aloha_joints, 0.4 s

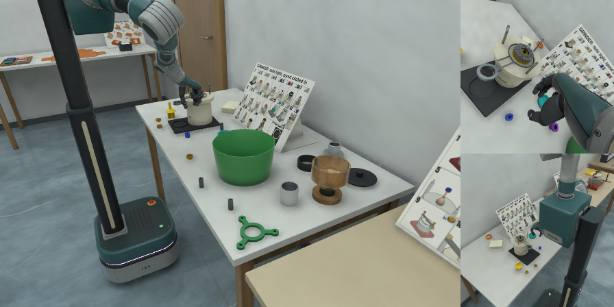R joints 58 67 -116 130 -4 -52 88, 338 -167 890, -1 -1 -100, 96 29 -1, 37, tips 15 21 124, 24 72 125, 6 73 125, -10 40 66, -21 39 60. Torso joints 843. Base. Camera -42 -1395 1333, 36 80 -48, 90 -43 -4
[1.012, 1.170, -2.020, 2.263, -0.062, -0.902, 1.529, 0.38, 0.015, 0.021, 0.124, 0.024, 0.072, 0.125, 0.006, 0.073, 0.125, -0.010, 0.040, 0.066, -0.021, 0.039, 0.060, 0.843, 0.000, 0.000, 0.000]

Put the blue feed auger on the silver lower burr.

[0.808, 1.055, -2.046, 2.094, -0.313, -0.970, 1.803, 0.39, 0.015, 0.020, 0.125, 0.024, 0.073, 0.126, 0.006, 0.074, 0.125, -0.010, 0.040, 0.066, -0.021, 0.040, 0.060, 0.844, 0.000, 0.000, 0.000]
